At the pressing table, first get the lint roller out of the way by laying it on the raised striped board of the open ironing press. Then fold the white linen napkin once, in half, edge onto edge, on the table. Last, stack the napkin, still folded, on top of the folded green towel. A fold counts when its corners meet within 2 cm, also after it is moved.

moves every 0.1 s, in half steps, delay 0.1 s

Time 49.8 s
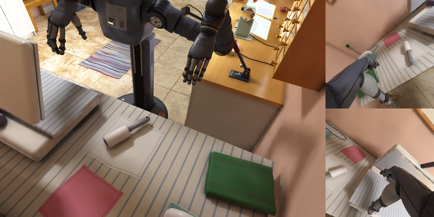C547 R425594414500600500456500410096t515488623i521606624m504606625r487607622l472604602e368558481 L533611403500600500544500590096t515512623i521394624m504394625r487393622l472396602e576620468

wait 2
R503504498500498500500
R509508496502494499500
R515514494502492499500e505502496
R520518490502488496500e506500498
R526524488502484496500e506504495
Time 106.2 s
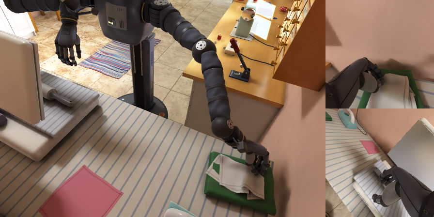C547 R414623433500600500490500400040t515519624i521574625m504575626r487575622l472577609e342588488 L592666333523586453403517484000t516458622i520444624m504442624r487446622l472443609e545604427

L501500502
L500500503501500502500
L494500505502502503500
L485500506504506505500
L476500511505510506500
L469500516506512508500
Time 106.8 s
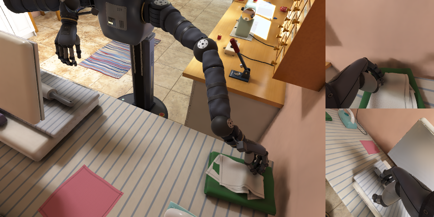C547 R414623433500600500490500400040t515519624i521574625m504575626r487575622l472577609e342589488 L590666334519587455402515487000t516458622i521444624m504442624r487446622l472443609e549602429

L466500518508514511500
L463500518510514510500
L462502516513510510500
L460502517516508508500
L458502517519508506500
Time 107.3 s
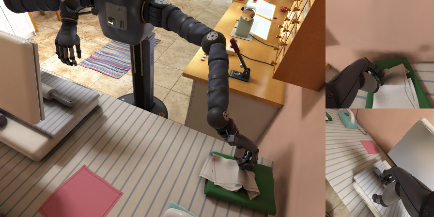C547 R414623433500600500490500400040t515519624i521574625m504575626r487575622l472577609e342589488 L580667339506592462400506498000t516458622i520444624m504442624r487446622l472443609e555598433

L460502517522506506500
L462500516522504506500
L465500514518504504500e490492490
L473502510512504503500e492492493
L486502508508502501500e495496496
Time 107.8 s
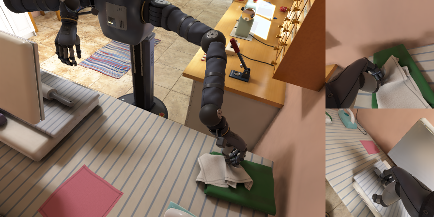C547 R414623433500600500490500400040t515519624i521574625m504575626r487575622l472577609e342588488 L570667343501597477400502504000t516458622i520444624m504442624r487446622l472443609e553597432

L495500504e497500500
Le500500500
hold
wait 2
Lt500498499i500502499m501500500r500498500l500499500
Lt500506502i500496501m500495501r500493500l500493500
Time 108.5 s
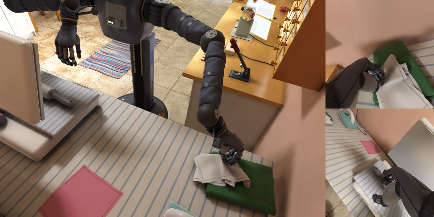C547 R414623433500600500490500400040t515519624i521574625m504575626r487575622l472577609e342588488 L568667344500598481400501505000t516458622i520444624m504442624r487446622l472443609e553597431

Lt499514502i500490501m500491501r500491499l500488500
Lt499516503i500488501m500490501r500491500
Lr500491500l501492500
Lm500497500
hold
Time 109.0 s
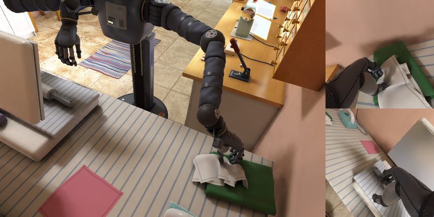C547 R414623433500600500490500400040t515519624i521574625m504575626r487575622l472577609e342588488 L568667344500598481400501505026t515473625i521432625m504432625r487434621l472431609e553597431

Ll500499500
hold
hold
hold
L498492501t500504499i500497500m500497500r500496500l500496500
L500482503
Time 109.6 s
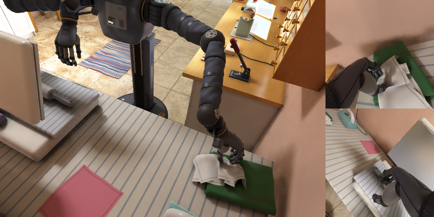C547 R414623433500600500490500400040t515519624i521574625m504575626r487575622l472577609e342588488 L568667344500598481400501505028t515475625i521432625m504431625r487431621l473429609e553596432

L498466504t500503500m500497500l500497500
L498454507t500504500i500496500m500496500r500497500l500497500
L492450509500502500500
L484456512500506497500r500498500
L470472520501514492500l500499500
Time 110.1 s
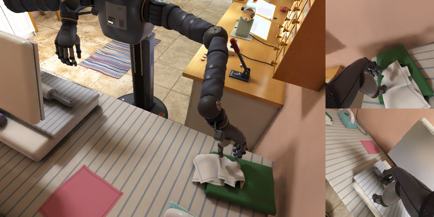C547 R414623433500600500490500400040t515519624i521574625m504575626r487575622l472577609e342588488 L567657346500598481400501506039t515480624i521426625m504426625r487426622l473424609e557593435

L456488525502522486500
L447498530504526482500e516494518
L441502534503526480500e512494513
L439502536503528480500
L441504534503528480500
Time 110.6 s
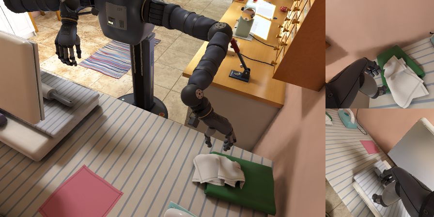C547 R414623433500600500490500400040t515519624i521574625m504575625r487575622l472577609e342588488 L555654352510598482404514525040t515481624i521426625m504426625r487425622l473423609e561592439

L441504534504528482500
L441504534504528482500
L442504533504526482500
L446504531502524483500
L460504523503518488500
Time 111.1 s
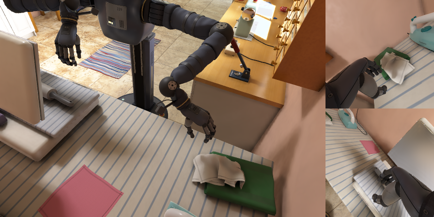C547 R414623433500600500490500400040t515519624i521574625m504575626r487575622l472577609e342588488 L540655362523595480418530549040t515481624i521426625m504425625r487425622l473423609e562593440

L476502515502512493500
L489502508500506497500
hold
L500500500
hold
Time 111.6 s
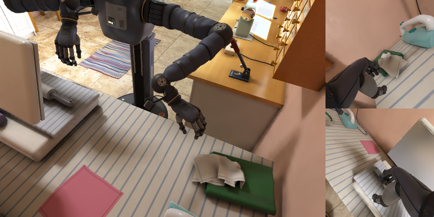C547 R414623433500600500490500400040t515519624i521574625m504575626r487575622l472577609e342588488 L534656365527594479426534557040t515481624i521426625m504426625r487425622l473423609e561593439

L500498500500502500500t500502500i500498500m500498500r500497500l500497500
L503502498499506496500
L508506494496514491500m500498500r500498500l500498500
L513510490492524486500
L516512488490534483500e526520528
L519516486488538481500e532522533
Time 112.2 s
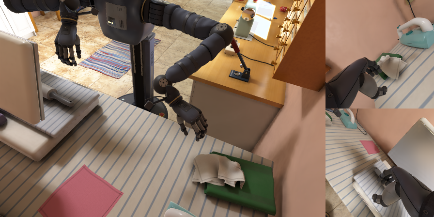C547 R414623433500600500490500400040t515519624i521574625m504575626r487575622l472577609e342589488 L536657363531591471438542566044t514483624i521424625m504423625r487423622l472421609e565596443

L522516486487538480500
L521514484487538480500
L519514486487540480500
L522516486487538480500
L522518486487536480500
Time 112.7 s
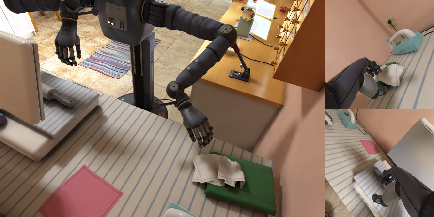C547 R414623433500600500490500400040t515519624i521574625m504575626r487575622l472577609e342589488 L541660359533581452470558576044t514483624i521424625m504423625r487423622l472421609e570599451

L516524488491528484500
L510530490494518492500
L504536492495510496500
L501538494499502498500
L499530496
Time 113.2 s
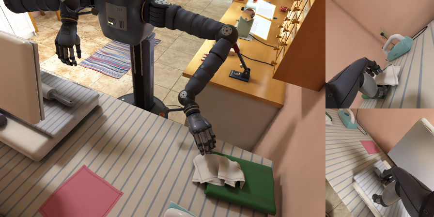C547 R414623433500600500490500400040t515519624i521574625m504575626r487575622l472577609e342589488 L545669355530573438495566575044t514483624i521424625m504423625r487423622l472421609e571601451

L501520494
L502510483e489508488
L501504472t501499500r500501500l500501500e488510487
L502502469t501495500i500502500m500501500e488506484
L501502472t500497500i500503500m500503500r500503500l500503500
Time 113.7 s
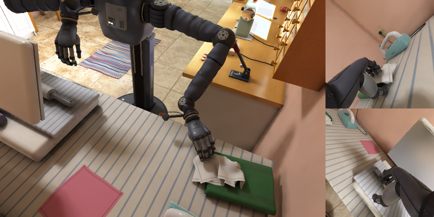C547 R414623433500600500490500400040t515519624i521574625m504575626r487575622l472577609e342588488 L545673350531573439494565575044t515482624i521424625m504423625r487423622l472421609e567602447

L500500477t500497500i500501500m500501500r500505500l500505500
L501498484t500494499i500503500m500502500r500506500l500506500
L500498493t500501500i500501500
L500496497t500498500i500502500r500503500l500503500
L500496500t500500501i500502500m500503500r500502500l500502500
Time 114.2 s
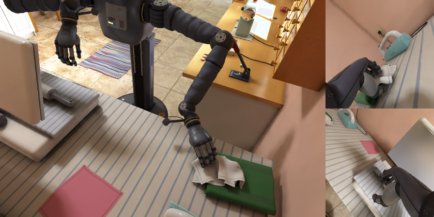C547 R414623433500600500490500400040t515519624i521574625m504575625r487575622l472577609e342589488 L545673346531573439494565575036t515477624i521427625m504426625r487430622l472428609e566603445

L500496503t500497500i500504500m500505500r500505500l500505500
L499496506t500497500i500504500
L499496506t500496500i500504500m500505500r500505500l500505500
L499496506i500504500m500505500
L499496506t500497500i500504500m500505500r500505500l500506500
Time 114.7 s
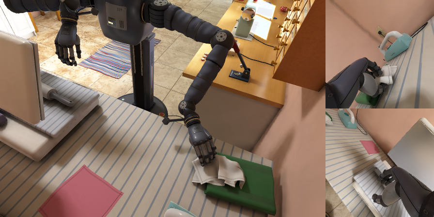C547 R414623433500600500490500400040t515519624i521574625m504575625r487575622l472577609e342589488 L545672347531573439494566575027t515474624i521432625m504432625r487435622l472433609e567602446

L499498506t500496500i500504500m500505500r500505500l500506500
L501500504t500496500i500504500m500505500r500505500l500506500
L501500504t500496500i500504500m500505500r500505500l500506500
L499500506t500496500i500504500m500505500r500505500l500506500
L499498506t500496500i501504500m500505500r500505500l501506500
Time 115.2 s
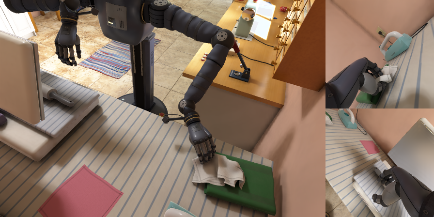C547 R414623433500600500490500400040t515519624i521574625m504575626r487575622l472577609e342589488 L545672348531573439494566575016t515469624i521438625m504439625r487442622l472441609e567602446

Lt500496500i501504500m500505500r500505500l501506500
Lt500496500i500504500m500505500r500505500l501506500
Lt500496500i500505500m500505500r500506500
Lt500495500i500505500m500505500r500505500
Lt500495500i500505500m500505500
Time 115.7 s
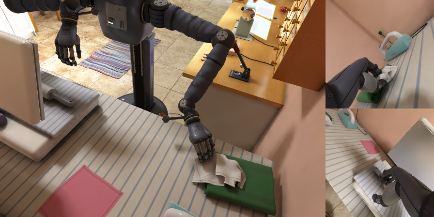C547 R414623433500600500490500400040t515519624i521574625m504575626r487575622l472577609e342589488 L545671348531573439494566575003t515464625i521444625m504447626r487450622l473450610e567602447

Lt500494500i500506500m500506500
Lt500492499i500506499
Lt500496499i500507498
Lt500489497m500505497
Lt501483495i499507498m501506497
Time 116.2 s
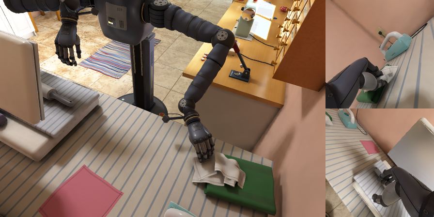C547 R414623433500600500490500400040t515519624i521574625m504575626r487575622l472577609e342589488 L545671348531573439494566575000t515464626i522448626m504450627r487452622l473451610e567602447

Lt501479493i498509496m501506496
Li498509497
hold
hold
hold
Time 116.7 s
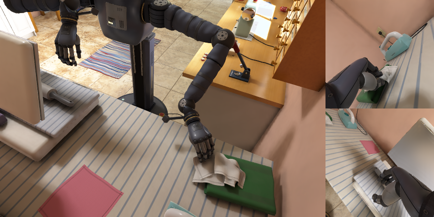C547 R414623433500600500490500400040t515519624i521574625m504575626r487575622l472577609e342589488 L545671348531573439494566575000t515463626i521448626m504450626r487452622l473451610e567602447

hold
hold
L497500502
L489500506
L482500509
L473500510
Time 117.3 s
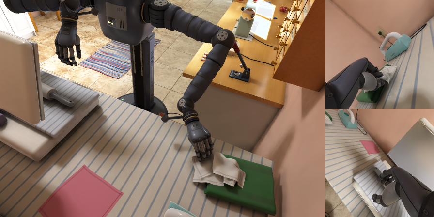C547 R414623433500600500490500400040t515519624i521574625m504575626r487575622l472577609e342589488 L544671349531573439494566575000t515463626i521449626m504450626r487452622l473451610e567602447

L467500512
L468500514
L468500514
L468500514
L465502514503502500500
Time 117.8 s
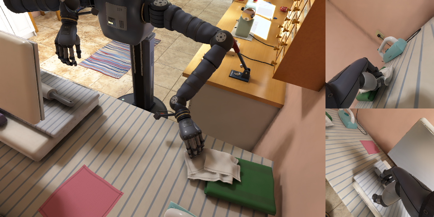C547 R414623433500600500490500400040t515519624i521574625m504575626r487575622l472577609e342589488 L534671353531573439494566575000t515463626i521448626m504450626r487453622l473451610e565603444

L465502514
L464502515503500500500
L464502515506500501500
L465504514e484496482
L468502511503500500500e485496484
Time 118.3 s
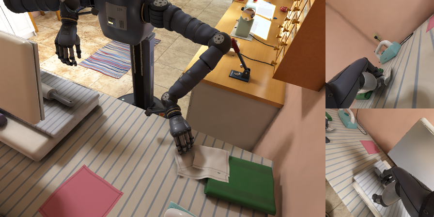C547 R414623433500600500490500400040t515519624i521574625m504575625r487575622l472577609e342588488 L524672357530575441495563578000t515463626i521448626m504450626r487453622l473451610e563603441

L477502510
L485502506503500500500
hold
L498500501
hold
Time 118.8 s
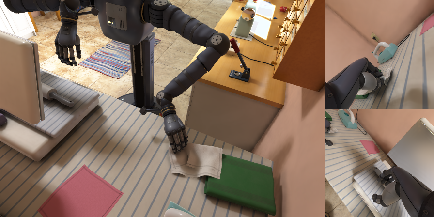C547 R414623433500600500490500400040t515519624i521574625m504575626r487575622l472577609e342588488 L521673359530576443494561579000t515463626i521448626m504450626r487453622l473451610e561603439

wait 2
Lt501486495i500505498m500503498r500497500l499497500
Lt501498497i500496499m500494499r500489501l499493500
Lt500507499i500489500m500488499r500485500l499486500
Lt500510499i500490499m500486500r501489500l500485500
Lt500511500i500487499m500489500r500491499
Lt500505500i500493500l501494500
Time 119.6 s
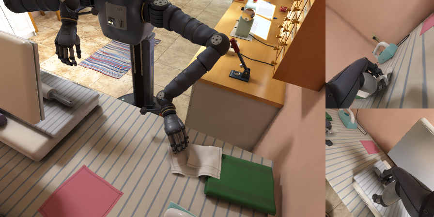C547 R414623433500600500490500400040t515519624i521574625m504575626r487575622l472577609e342588488 L521673359530576443494561579019t515471624i521438625m504436626r488438622l472435609e561603439

Li500497500m500498500r500496500
hold
hold
L499498508t500504500i500495500m500495500r500495500l500494500
L500498517
L501498532t500504500m500496500
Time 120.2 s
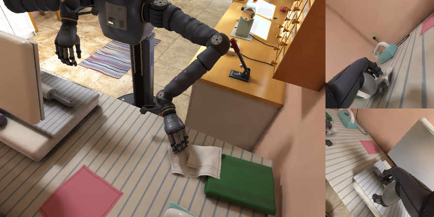C547 R414623433500600500490500400040t515519624i521574625m504575626r487575622l472577609e342588488 L521673360530576443494561579027t515474624i521432625m504432625r488432622l473430610e561603440

L505494544t500504500i500497500m500497500r500497500l500497500
L508480544504498502500t500505500i500496500m500496500r500495500l500496500
L513464538506496505500r500496500
L520448527510496510500
L532442519514494512500
